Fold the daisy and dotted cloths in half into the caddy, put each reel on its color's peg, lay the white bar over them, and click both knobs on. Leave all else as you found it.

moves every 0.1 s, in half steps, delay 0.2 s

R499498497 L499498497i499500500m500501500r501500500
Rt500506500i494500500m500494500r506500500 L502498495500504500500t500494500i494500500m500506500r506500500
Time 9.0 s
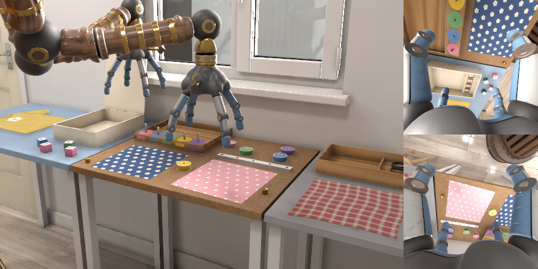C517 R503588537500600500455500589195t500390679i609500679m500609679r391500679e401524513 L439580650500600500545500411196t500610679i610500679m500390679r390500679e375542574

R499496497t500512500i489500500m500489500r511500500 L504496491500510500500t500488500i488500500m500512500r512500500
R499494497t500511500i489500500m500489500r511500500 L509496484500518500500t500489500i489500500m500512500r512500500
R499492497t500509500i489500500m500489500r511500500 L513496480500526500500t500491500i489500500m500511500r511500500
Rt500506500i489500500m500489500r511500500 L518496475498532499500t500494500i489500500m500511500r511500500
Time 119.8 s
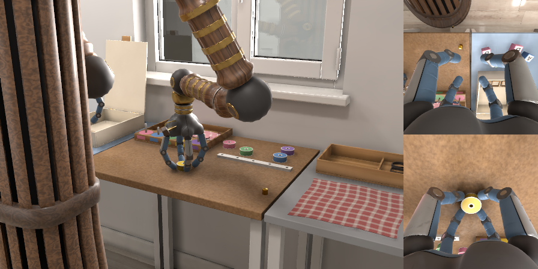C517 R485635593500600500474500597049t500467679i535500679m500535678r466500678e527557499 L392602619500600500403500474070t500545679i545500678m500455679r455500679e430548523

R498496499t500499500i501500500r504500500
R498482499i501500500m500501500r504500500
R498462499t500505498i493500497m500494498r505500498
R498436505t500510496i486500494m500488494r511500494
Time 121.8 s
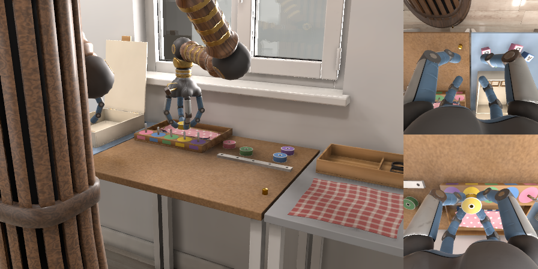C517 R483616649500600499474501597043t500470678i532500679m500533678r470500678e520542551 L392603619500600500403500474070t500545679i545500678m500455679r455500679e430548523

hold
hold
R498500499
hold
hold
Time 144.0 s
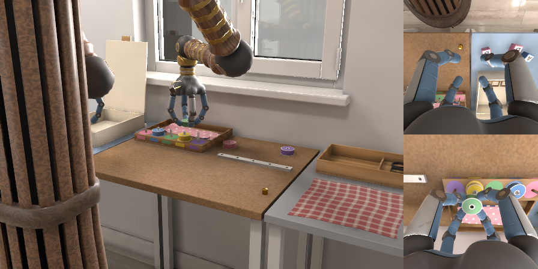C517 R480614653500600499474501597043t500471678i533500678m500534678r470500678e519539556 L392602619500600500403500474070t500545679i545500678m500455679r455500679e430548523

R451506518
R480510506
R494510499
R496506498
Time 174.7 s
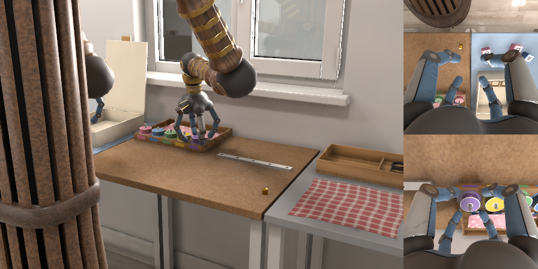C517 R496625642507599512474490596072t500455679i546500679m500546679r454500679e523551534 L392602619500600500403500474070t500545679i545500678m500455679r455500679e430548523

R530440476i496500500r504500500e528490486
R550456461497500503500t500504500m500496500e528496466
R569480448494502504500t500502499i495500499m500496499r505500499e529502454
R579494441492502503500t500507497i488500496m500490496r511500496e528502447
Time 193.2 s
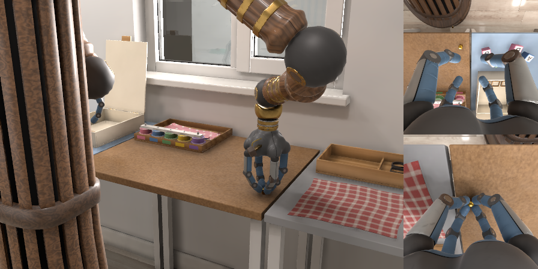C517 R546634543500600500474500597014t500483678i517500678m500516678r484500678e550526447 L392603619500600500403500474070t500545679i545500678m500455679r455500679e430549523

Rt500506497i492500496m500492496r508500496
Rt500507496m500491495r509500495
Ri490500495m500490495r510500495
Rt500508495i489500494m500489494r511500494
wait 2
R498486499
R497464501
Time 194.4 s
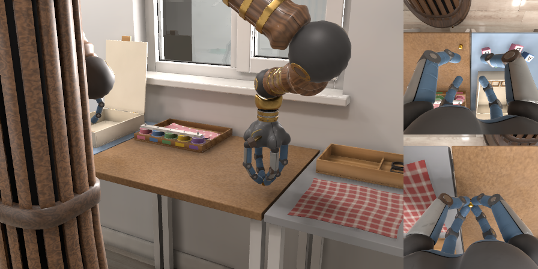C517 R545620545500600500474500597012t500484678i516500678m500515678r485500678e552522445 L392602619500600500403500474070t500545679i545500678m500455679r455500679e430549523

R460456576t500508495i489500494m500489494r511500494
R452482588t500509495m500488494r512500494
R449496591i489499494
R449498591t500507496i491499495m500491495r509499495
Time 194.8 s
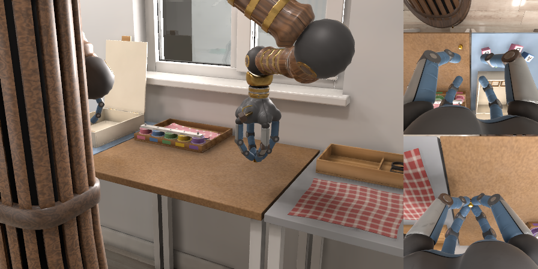C517 R538613560500600500474500597011t500484678i516500677m500515678r485500678e556525459 L392603619500600500403500474070t500545679i545500678m500455679r455500679e429549523

R450498589t500506497i493499496m499493496r507499496
R450498589
R450498589
R450498589
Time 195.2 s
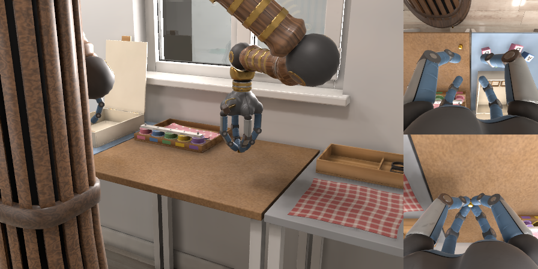C517 R528613580500600499474501597011t500484678i516500677m500515678r485499678e556533480 L392603619500600500403500474070t500545679i545500678m500455679r455500679e430548523

R451498590
R451498590t500507496i491500496m500492496r508500496
R450498589t500508495i490500495m500490495r510500495
R450498589t500509495i488500494m500489494r511500494
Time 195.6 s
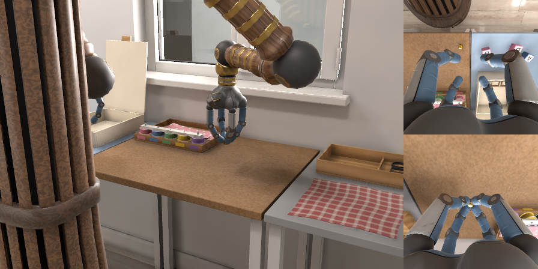C517 R516613602499600499474501597011t500484678i516500678m500515678r485499678e552537502 L392603619500600500403500474070t500545679i545500678m500455679r455500679e430548523

R451498590r511499494
R451498590e472492597
R451498590e470486596
R451498590e465484594
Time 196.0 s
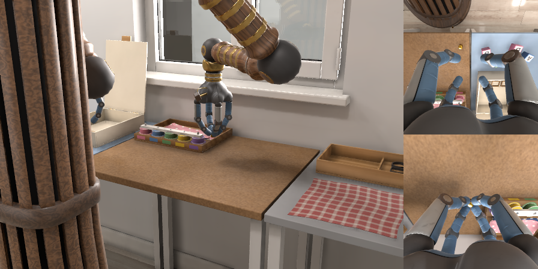C517 R507613620500600499474501597011t500484678i515500678m500515678r485499678e546538524 L392603619500600500403500474070t500545679i545500678m500455679r455500679e430548523

R454498585e464482587
R460498574
R476502549
R490506522
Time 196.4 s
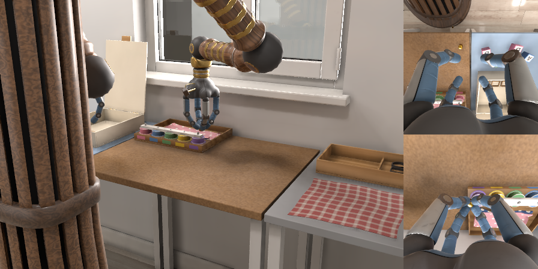C517 R497613640500600499474501597011t500484678i515500678m500515678r485499678e538534543 L392603619500600500403500474070t500545679i545500678m500455679r455500679e430548523

R497506507
R497504503t500506497i493499496m500493497r507499497
R497502501
R499502502
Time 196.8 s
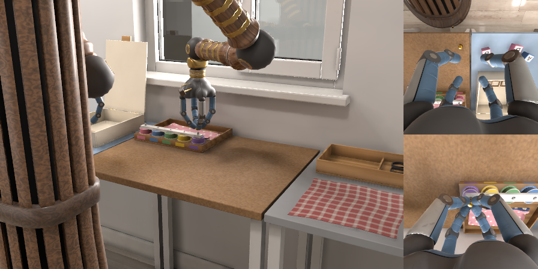C517 R496615642500600500474500597011t500484678i515500678m500515678r485499678e536534546 L392603619500600500403500474070t500545679i545500678m500455679r455500679e430548523

Rm500493496
R498498499
hold
hold
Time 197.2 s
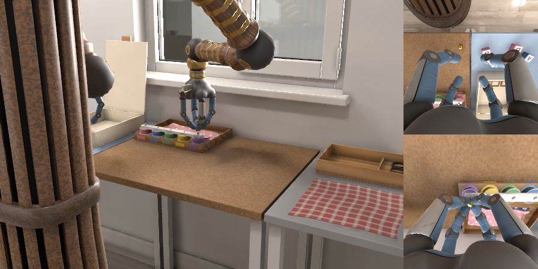C517 R496615642500600500474500597012t500484678i516500678m500515678r485499678e536534546 L392603619500600500403500474070t500545679i545500678m500455679r455500679e430548523

hold
R499500497
R500502496
R499504497
R498508499
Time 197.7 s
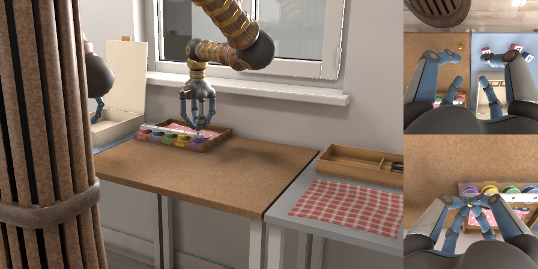C517 R496615642500600500474500597012t500484678i516500678m500515678r485499678e536534546 L392603619500600500403500474070t500545679i545500678m500455679r455500679e430548523

R498510499
R499510497
R499508497
R498508499
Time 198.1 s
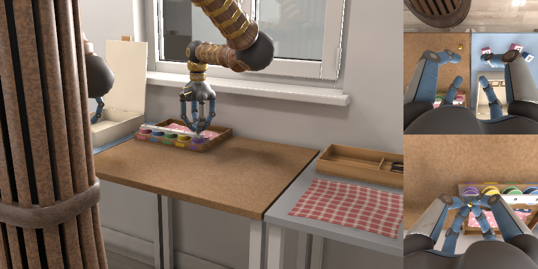C517 R496618642500600500474500597012t500484678i516500678m500515678r485499678e535535546 L392603619500600500403500474070t500545679i545500678m500455679r455500679e430548523

hold
R498498499t500508495i492499495r508499495
Rt500509495i491499495m500492496r509499495
hold
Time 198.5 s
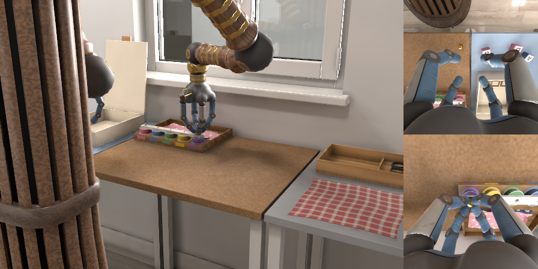C517 R496618642500600500474500597011t500484678i516500677m500515678r485499678e535535546 L392603619500600500403500474070t500545679i545500678m500455679r455500679e430548523

hold
hold
hold
R496504498t500507496i493499496m500493496r507499496
R497510497t500512492i485498491m500485491r515499491
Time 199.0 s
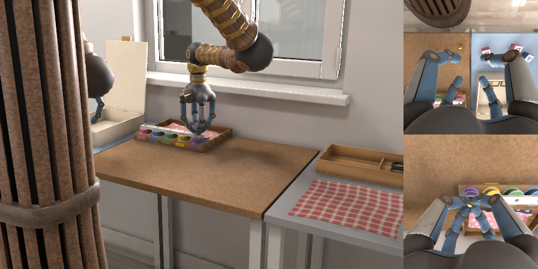C517 R496618642500600500474500597011t500484678i516500677m500515678r485499678e535535546 L392603619500600500403500474070t500545679i545500678m500455679r455500679e430548523

R499514497t500520487i474499483m500474483r526500483
R499520497t500527480i465499473m500465473r535500473
R497522497t500529478i461499469m500461469r539500469
R497524497t500529479i459500466m500458465r542501465
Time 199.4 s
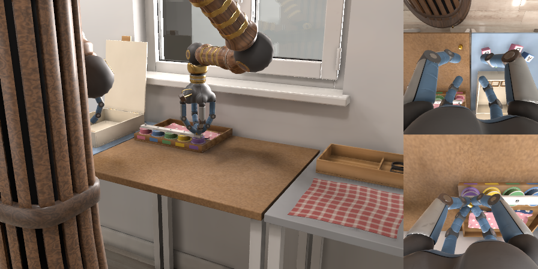C517 R497619642500600500474500597009t500485676i515500676m500514677r486499677e534535545 L392602619500600500403500474070t500545679i545500678m500455679r455500679e430548523

R497524497
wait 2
R497516497t500515491i477500486m500477485r523500485
R497508497t500501500i499500500m500499500r501500500
R497502497t500499500i501500500m500501500r499500500
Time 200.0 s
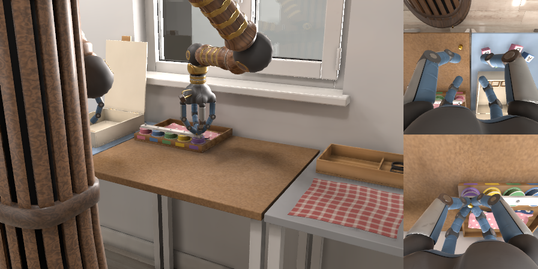C517 R497619642500600501474499597009t500486676i515500676m500514677r486500677e534536545 L392603619500600500403500474070t500545679i545500678m500455679r455500679e430548523

R497498497t500499500i501500500m500501500r499500500
R497498497t500498499i501500499m500501499r499500499
R497498497t500498499i502500499m500502499r498500499
Rt500490500i510500500m500511500r489500500
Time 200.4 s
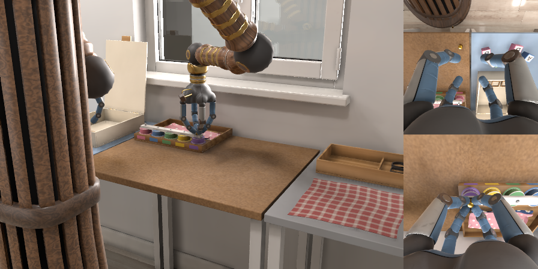C517 R497619642500600500474500597014t500483677i517500677m500517677r484500677e535536545 L392603619500600500403500474070t500545679i545500678m500455679r455500679e430548523

Rt500489501i513500501m500515501r485500501
Rt500491502i510500502m500512502r489500502
Ri505500502m500506502
R498496499t500495501i505500501m500504501r496500501 L499502497t500497500i498500500m500503500r503500500
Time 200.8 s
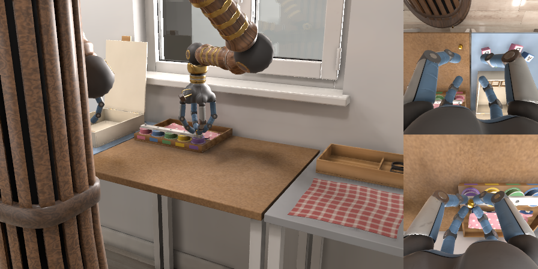C517 R496619641500600500474500597037t500472678i528500677m500529678r471500678e535536545 L392602619500600500403500474070t500545679i545500678m500455679r455500679e430548523

R498480499t500490501i510500501m500508501r491500501 L506514487t500492500i493500500m500508500r508500500e522480494
R497460497t500485500i514500500m500513500r486500500 L512528477t500488500i489500500m500512500r512500500e549458489
R499436488t500483500i518500500m500517500r483500500 L522550466t500488500i489500500m500512500r512500500e566438483
R499422473i513500500 L526572461t500495500i490500500m500505500r505500500e547448473
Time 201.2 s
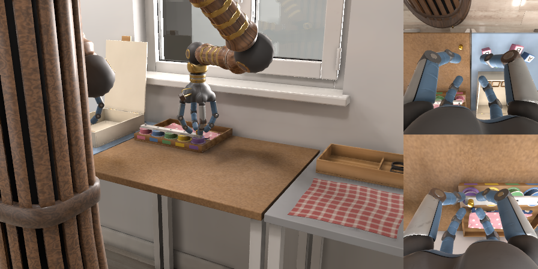C517 R496616641500600500474500597050t500465679i534500679m500534679r466500679e536535545 L393605617500600500403500474061t500540679i542500678m500460679r460500679e435543521

R495434441 L522584466t500496500i496500500m500505500r505500500e514474473
R489456412 L512582477t500499500i500501500m500501500r501500500e497494481
R488470398e525518428 L503560488t500495498i496500498m500508497r507500497e503498499
R491476397e523516427 L500534496t500499500i498500500m500501500r502500500e512494512
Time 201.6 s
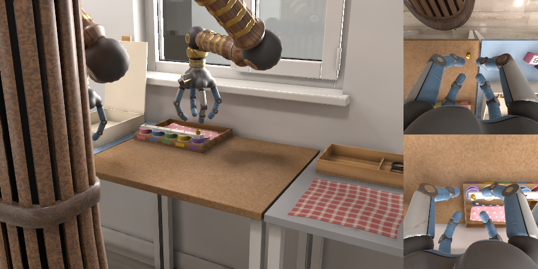C517 R496602632500600501474499597079t500451679i549500679m500549679r451500679e542535536 L398621610500600500403500474043t500531679i532500679m500468679r468500679e440536516

R491478402e517516431 L498518499r501500500e519490517
R490482410e512514438 L500510500t500502501m500498501e519488517
R491488437 Le510492511
R495492463 L498502499
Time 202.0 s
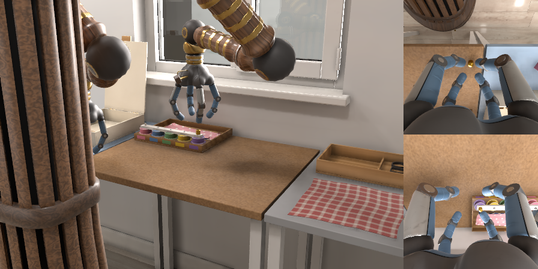C517 R494596609500600501474499597080t500450679i550500679m500550679r451500679e546539519 L399628609500600500403500474039t500529679i530500679m500471679r471500679e444534519

R496496481
R496498489
R498498495
R498498495
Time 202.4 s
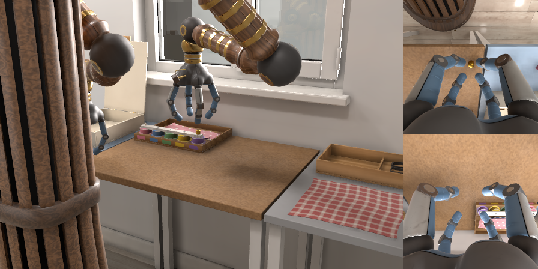C517 R493595604500600501474499597080t500450679i550500679m500550679r451500679e547539515 L399629609500600500403500474040t500530679i530500679m500470679r471500679e444534519

hold
hold
hold
L496508498t500494500i495500500m500505500r505500500
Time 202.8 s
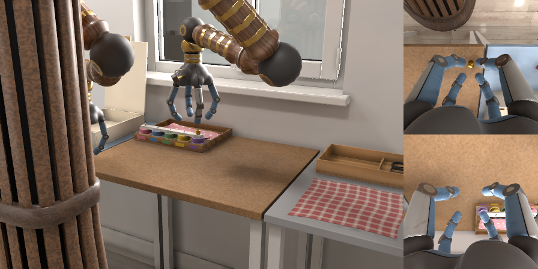C517 R493595603500600500474500597080t500450679i550500679m500550679r451500679e547539515 L399629609500600500403500474040t500530679i530500679m500470679r471500679e444534519

L495514496t500489500i489500500m500511500r511500500
L495520496t500488500i488500500m500512500r512500500
L496522498t500488500i488500500m500513500r512500500
L496520498t500498499i497500499m500504499r503500499
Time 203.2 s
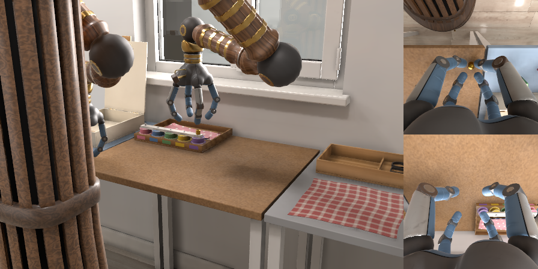C517 R493595603500600500474500597080t500450679i550500679m500550679r451500679e547539515 L398631609500600500403500474023t500521679i522500679m500478679r479500679e443535519

L498514499t500494497i492500496m500508496r508500496
L498510499t500495497i492500496m500508495r508500495
Lt500494497i492500496m499509496r509500496
Lt500494497i492500496m499509495r509500496
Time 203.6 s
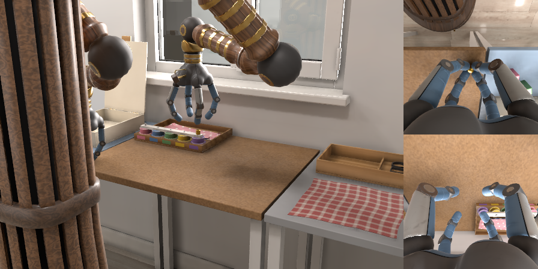C517 R493595603500600500474500597080t500450679i550500679m500550679r451500679e547539515 L398634609500600500403500474012t500515678i515500677m501484678r484500678e442536519

Lt500493497i491500495m499510495r510500495
L498506499t500493496i490500494m499512494r512500494
Lt500492495i489500493m499512493r513500493
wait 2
L498486499
L498464499
L499438502t500493497i490500495m499511495r511499494
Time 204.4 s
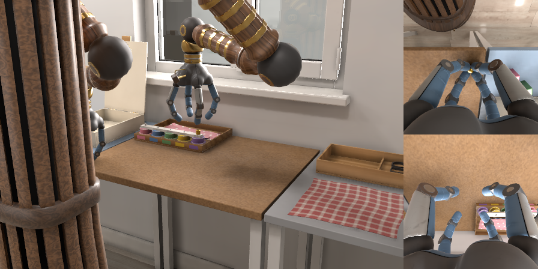C517 R493595603500600500474500597080t500450679i550500679m500550679r451500679e547539515 L398634609500600500403500474011t500515677i515500677m501484678r484500678e443535519

R498498499 L505420509t500495498i492500496m499508496r509499496
L519420530t500494498m499509496
L534432552t500493496i490500494m498511494r511500494
L547458571t500492496i488500494m499512494r513500493
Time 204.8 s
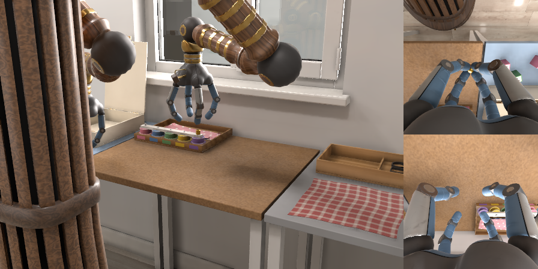C517 R493595603500600500474500597080t500450679i550500679m500550679r451500679e547539515 L401616613500600500403500474012t500515678i515500677m501484678r484500679e446532519

L553482583t500491495i487500493m499513493r514500492
L556496586e515506570
L557500584e515502570
L557500584i488501493r514499492e511500568
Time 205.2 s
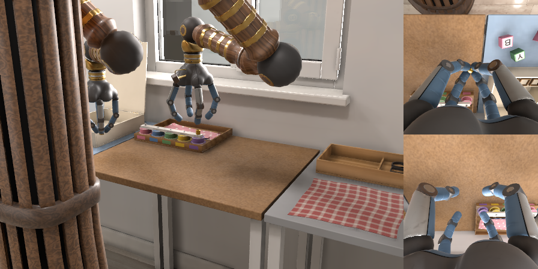C517 R493595603500600500474500597080t500450679i550500679m500550679r451500679e547539515 L414613631499600499403499474011t500515678i515500677m500484678r484500678e449533532

L557498584e510498570
L557498584e510496570
L555500583e511492573
L557500584e511488575
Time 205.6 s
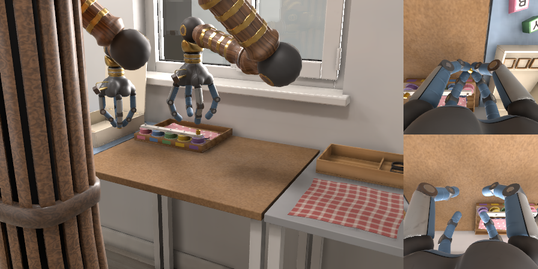C517 R493595603500600500474500597080t500450679i550500679m500550679r451500679e547539515 L425613647499600499403499474011t500515678i515500677m500484678r484500678e452533547

L557498584e508484576
L553498578e507482573
L546500569e504484565
L531504544
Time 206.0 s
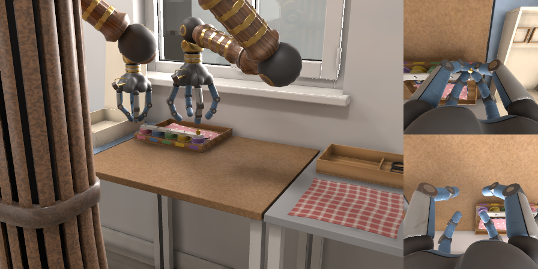C517 R493595603500600500474500597080t500450679i550500679m500550679r451500679e547539515 L438613665499600499403499474011t500514678i515500677m500484678r484500678e454529564

L513508521
L504508506
L501506503t500495497i492500496m498509496r509499495
hold
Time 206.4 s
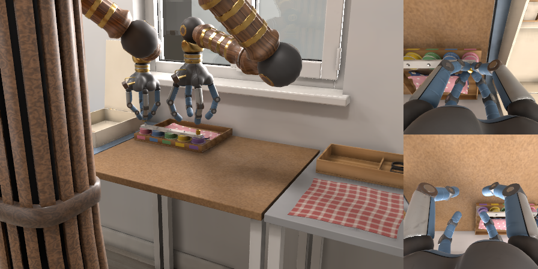C517 R493595603500600500474500597080t500450679i550500679m500550679r451500679e547539515 L442614672499600500403499474011t500514678i515500677m500484678r484500678e454529569

L499502502
hold
L498500499
hold
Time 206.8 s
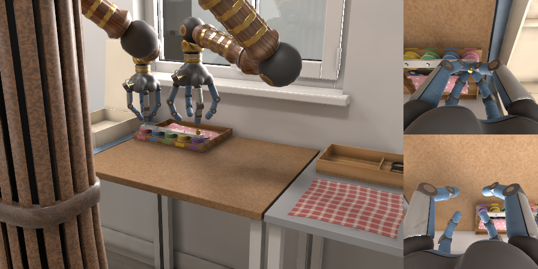C517 R493595603500600500474500597080t500450679i550500679m500550679r451500679e547539515 L443615673500600500403500474012t500515678i515500677m500484679r484500678e454529570

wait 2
L496502498
L496504498
L496508498
L498510499
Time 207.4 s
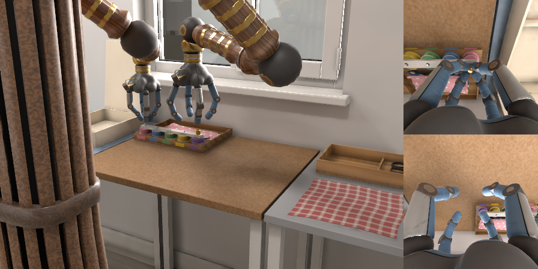C517 R493595603500600500474500597080t500450679i550500679m500550679r451500679e547539515 L443616672500600500403500474012t500515678i515500677m500484679r484500678e454529569

L497510501
L498512499t500494497i490501494m499510494r511499494
L498500499t500492496i488501493m499512493r512499493
Li487501492r513499493
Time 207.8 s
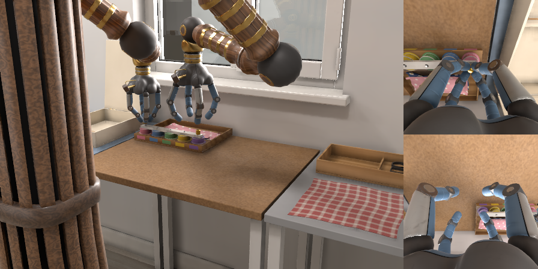C517 R493595603500600500474500597080t500450679i550500679m500550679r451500679e547539515 L443617672500600500403500474011t500515678i515500677m500484678r484500678e453530570

L497500501t500491495
hold
hold
hold
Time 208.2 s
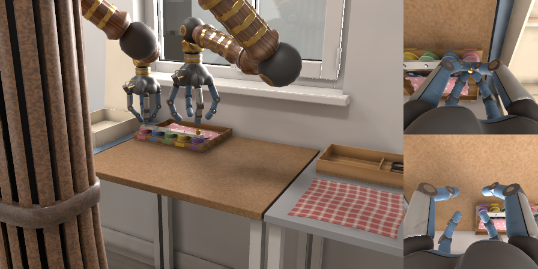C517 R493595603500600500474500597080t500450679i550500679m500550679r451500679e547539515 L443617673500600500403500474011t500515678i514500677m500485678r484500678e453530570

Lt500493496i489500494m499510494r512499493
L498502499t500495497i492501496m499508496r509499495
L498504499
L496504498m499508496
